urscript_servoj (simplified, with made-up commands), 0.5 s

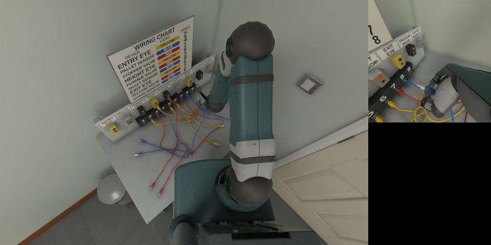R joints -4 45 128 -31 67, 549 68 176, 28 57 -77, 66 -70 -28, 3, tips 18 34 106, 18 58 108, 7 45 62. Torso joints 859. Camera 4 172 941, 47 -1 -88, -2 -100 0
servoj([-0.0625, 0.7816, 2.2357, -0.5488, 1.1695])
rq_move(248)
set_thumb([0.018, 0.034, 0.106])
set_index([0.018, 0.058, 0.108])
set_middle([0.007, 0.045, 0.062])
set_torso([0.859])

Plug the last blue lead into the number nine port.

servoj([0.0635, 1.0060, 1.8513, -0.3648, 1.1934])
rq_move(255)
set_thumb([0.019, 0.041, 0.103])
set_index([0.020, 0.049, 0.103])
set_middle([0.007, 0.045, 0.063])
